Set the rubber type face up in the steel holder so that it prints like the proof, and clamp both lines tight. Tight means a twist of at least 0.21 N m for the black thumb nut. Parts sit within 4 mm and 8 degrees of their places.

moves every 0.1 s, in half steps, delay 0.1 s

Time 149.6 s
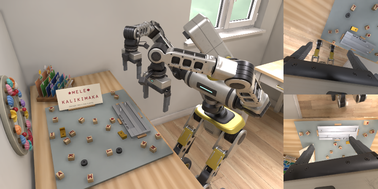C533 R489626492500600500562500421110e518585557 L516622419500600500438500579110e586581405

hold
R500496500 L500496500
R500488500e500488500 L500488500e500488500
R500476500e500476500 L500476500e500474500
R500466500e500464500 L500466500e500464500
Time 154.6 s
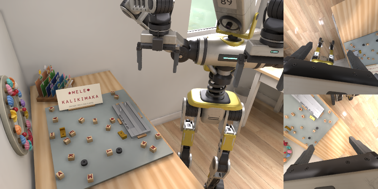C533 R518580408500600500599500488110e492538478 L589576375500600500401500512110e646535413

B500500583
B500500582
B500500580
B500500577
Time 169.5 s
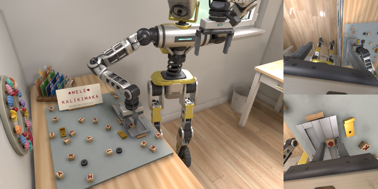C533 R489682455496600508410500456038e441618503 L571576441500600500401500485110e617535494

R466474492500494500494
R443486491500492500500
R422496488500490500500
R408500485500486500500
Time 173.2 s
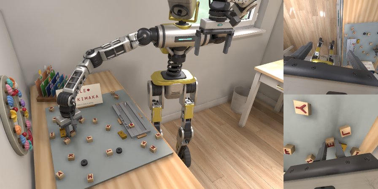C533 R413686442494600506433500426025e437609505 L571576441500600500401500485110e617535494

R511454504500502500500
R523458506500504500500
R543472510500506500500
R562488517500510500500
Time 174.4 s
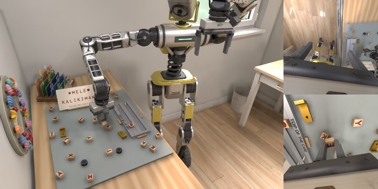C533 R455676454495600507418500442025e432594512 L571576441500600500401500485110e617535494

R594500525500514500500
R594500525500514500500
R586502522500514500500
R573504519500512500500
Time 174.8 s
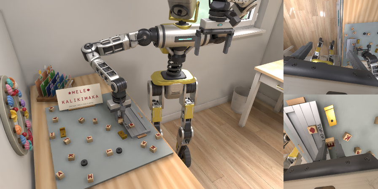C533 R475676459495600508413500452025e433602510 L571576441500600500401500485110e617535494

R551510513
R532516508500504498500
R515520505
R505520503
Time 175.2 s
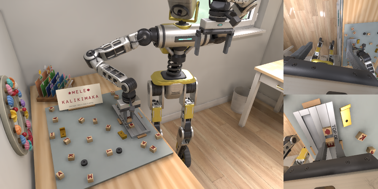C533 R485678462496600508410500456025e436610507 L571576441500600500401500485110e617535494

R500514500
R500508500
hold
hold
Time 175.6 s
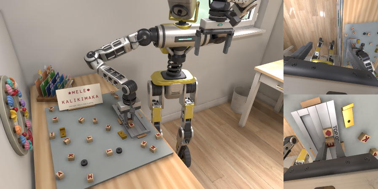C533 R485681462496600508410500456025e437612507 L571576441500600500401500485110e617535494

R500500498
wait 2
R502502498
R503506495
R503512493
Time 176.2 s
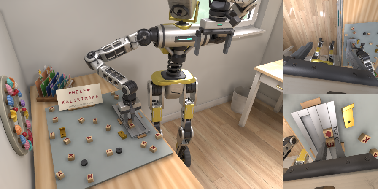C533 R486681462496600508410500456025e437612507 L571576441500600500401500485110e617535494

R503514493
R503510493
R503506493
hold
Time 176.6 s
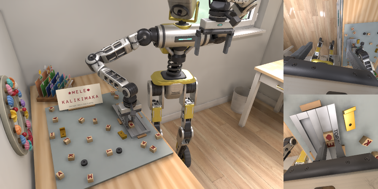C533 R486684460496600508410500456025e438615506 L571576441500600500401500485110e617535494

hold
R500502500
hold
R500502500500500500513
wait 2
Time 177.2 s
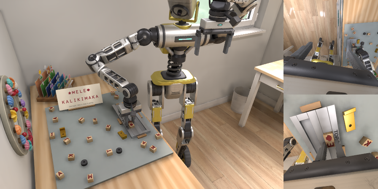C533 R486684460496600508410500456037e439615506 L571576441500600500401500485110e617535494

hold
R500498500
R500486500
R498472500
R489468496
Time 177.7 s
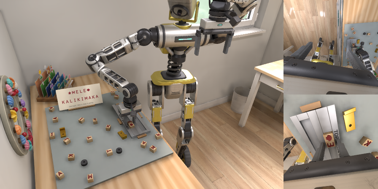C533 R486683460496600508410500456038e439615506 L571576441500600500401500485110e617535494

R476472490502496502503
R456482482502492502500
R434490474502488502500
R414498468502484502500
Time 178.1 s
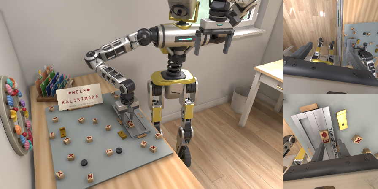C533 R481677458495600508412500453041e437610506 L571576441500600500401500485110e617535494

R403500462502482502500
R399500460502482502500
R399498460502482502500
R399498460502482502500
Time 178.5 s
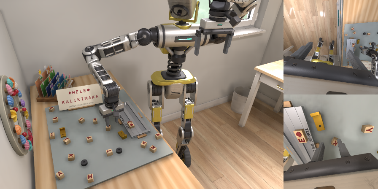C533 R461677450493599510418500443041e435605508 L571576441500600500401500485110e617535494

R401500460502480502500
R401500460503480504500
R399500460501482504500
R399500460501482504500
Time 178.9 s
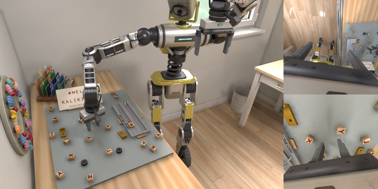C533 R439677441491599511427501432041e436606505 L571576441500600500401500485110e617535494

R401500460501480504500
R411502462503482504500
R425504468503486504500
R447510478501490504500
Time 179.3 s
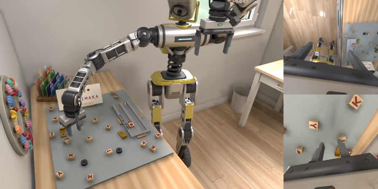C533 R418677433488599511436501423041e441611496 L570576441500600500401500485110e617535494

R467516486499492504500
R482516493
R493510495
hold
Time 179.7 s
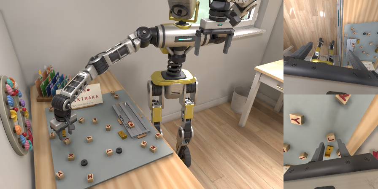C533 R410680430486598510441500420041e446612489 L571576441500600500401500485110e617535494

hold
hold
hold
R498514500500502500500
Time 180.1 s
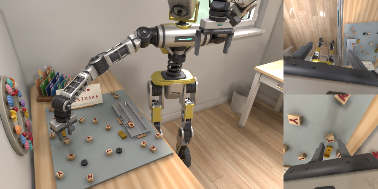C533 R410680430486598510441500420041e447612488 L571576441500600500401500485110e617535494

R498528500500504500500
R500528500
R502520500
R500512500
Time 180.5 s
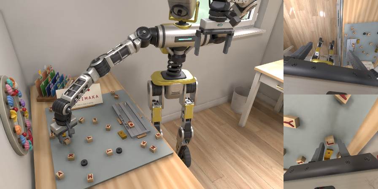C533 R409685430486598511439500421041e449613487 L571576441500600500401500485110e617535494

hold
hold
R500500500
R500500500500500500460
hold
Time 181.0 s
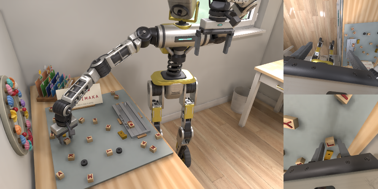C533 R409686430486598510439500421041e449614486 L571576441500600500401500485110e617535494

hold
hold
R500490500
R500470500
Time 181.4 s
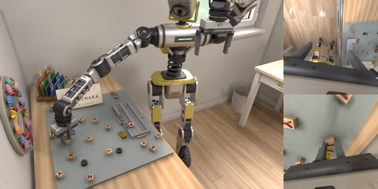C533 R409686430486598511439500421025e450614486 L571576441500600500401500485110e617535494

R505456503500502500500
R516454509
R534466518500506500500
R554480528500510498500
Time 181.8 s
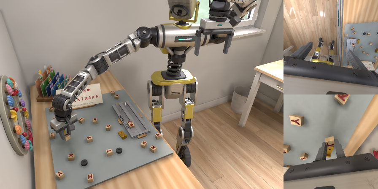C533 R411678430486598510439499421025e445611491 L571576441500600500401500485110e617535494

R572492537502514498500
R588498544502516498500
R597502549500518500500
R599502550500518500500
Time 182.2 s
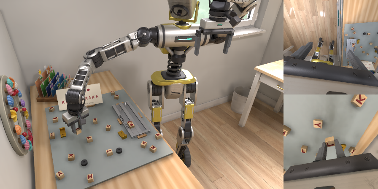C533 R425675438487598512432500427025e437607502 L571576441500600500401500485110e617535494

R597502550502518498500
R597502549502518498500
R599502548500518498500
R597500549500518498500
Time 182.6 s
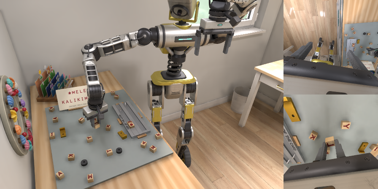C533 R447675449488598514423500437025e434602508 L571576441500600500401500485110e617535494

R597500549500518498500
R597500549500518500500
R590502546502518500500
R581504541502516500500
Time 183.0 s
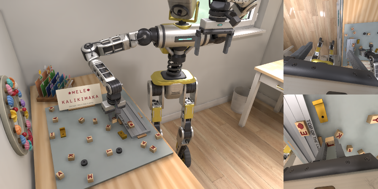C533 R468675459490598514415499447025e434602509 L571576441500600500401500485110e617535494

R563508531500512498500
R543514520500508498500
R525518512
R511520504500502500500
